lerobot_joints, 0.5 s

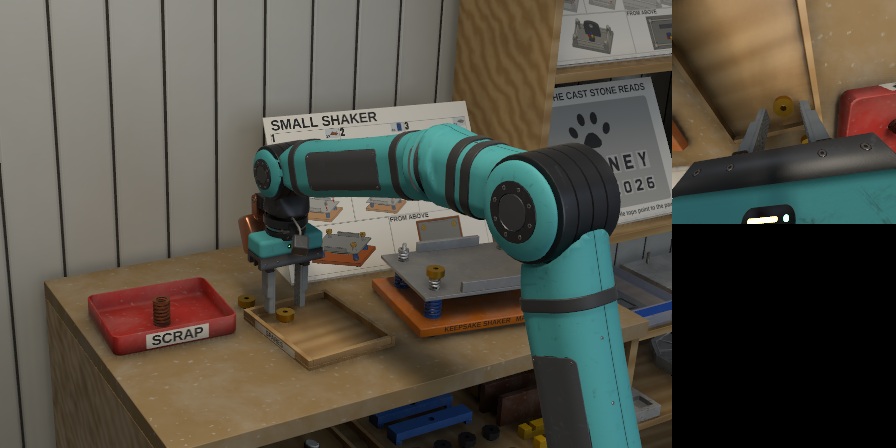R joints 10 15 92 0 73 4, 793 -119 39, 0 0 -100, 24 97 0, 43. Camera -315 905 762, 65 -67 -36, -71 -71 3
{"j1.pos": 9.7, "j2.pos": 14.7, "j3.pos": 92.0, "j4.pos": 0.2, "j5.pos": 72.8, "j6.pos": 4.4, "grip.pos": 40}

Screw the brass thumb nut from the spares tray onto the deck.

{"j1.pos": 9.8, "j2.pos": 14.9, "j3.pos": 93.4, "j4.pos": 0.3, "j5.pos": 71.1, "j6.pos": 4.4, "grip.pos": 40}
